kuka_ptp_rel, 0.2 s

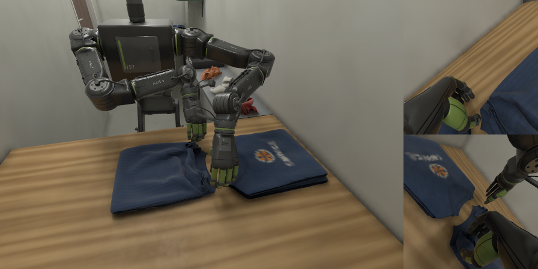R joints 71 -18 -88 89 34 -99 79, 359 215 79, 3 -10 -99, 95 32 0, 35, tips 15 22 124, 21 71 125, 4 72 125, -12 72 122, -28 74 109. L joints 80 55 -89 96 62 -52 48, 573 249 79, 0 -11 -99, -100 7 0, 34, tips 15 -22 125, 21 -71 126, 4 -71 125, -13 -71 121, -28 -74 109. Torso joints 361. Base. Camera 951 164 547, -78 9 -62, 11 99 2

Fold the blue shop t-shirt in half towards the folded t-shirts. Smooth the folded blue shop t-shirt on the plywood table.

R: PTP_REL {A1 4.14, A2 2.27, A3 0.56, A4 3.46, A5 4.49, A6 1.06, A7 1.88}
R: GRIP(34.4)
L: PTP_REL {A1 2.45, A2 -1.29, A3 0.18, A4 1.11, A5 -1.26, A6 -4.83, A7 2.33}
